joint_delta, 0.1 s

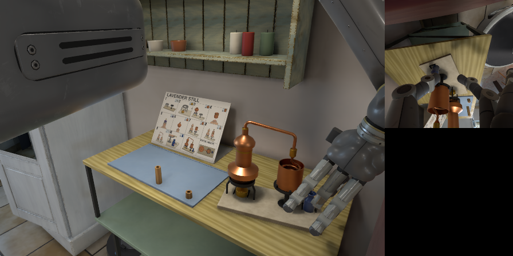R joints 22 76 -35 89 -86 -65 -53, 474 -341 113, 15 29 -95, -88 47 0, 39, tips 0 -32 175, 30 125 157, 0 30 178, -30 125 157. Torso joints 894. Base. Camera -84 -228 484, 87 33 -38, 34 -94 -2

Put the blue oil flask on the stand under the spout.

done
